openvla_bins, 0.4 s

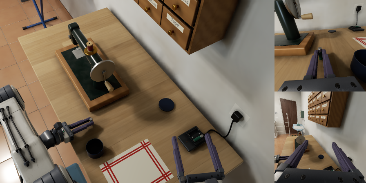R 145 130 670, -10 -76 64, 99 -7 8, 80. L -214 135 1128, 78 -33 53, 59 66 -46, 13. Camera 1031, 3 -59 -81

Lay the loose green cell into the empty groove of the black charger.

128 128 128 128 128 128 255 132 117 112 122 123 134 1
